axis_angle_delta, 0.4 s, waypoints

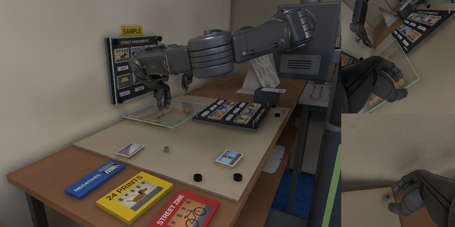R 667 -239 57, 0 0 -100, 70 -71 0, 26, tips 13 20 104, 20 58 105, 6 59 106, -8 34 55, -18 33 50. L 462 298 122, 0 0 -100, -8 100 0, 23, tips 13 -21 104, 20 -57 105, 5 -57 105, -9 -34 56, -18 -33 50. Base. Camera -37 1021 394, 51 -79 -32, -84 -54 -2

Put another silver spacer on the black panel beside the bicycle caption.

right position: 1.1 -0.3 -2.4; gripper: 2.6; thumb: 0.0 0.1 0.0; ring: 0.0 0.0 0.0; little: 0.0 0.0 0.0
left position: 0.0 -0.1 0.0; gripper: 2.3; thumb: 0.0 0.0 0.0; index: 0.0 0.0 0.0; middle: 0.0 0.0 0.0; little: 0.0 0.0 -0.1
base: 0.0 0.0 0.0
